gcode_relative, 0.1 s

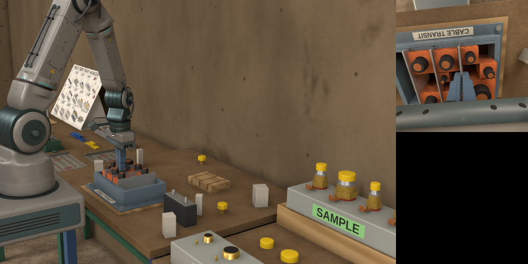R 394 136 84, 0 0 -100, -1 100 0, 2. Base. Camera -293 -1347 629, 53 81 -26, 84 -55 1

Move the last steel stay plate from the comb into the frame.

G91 G1 X-0.2 Y-0.2 Z-0.4 A0.0 B0.0 C0.0 S12.4
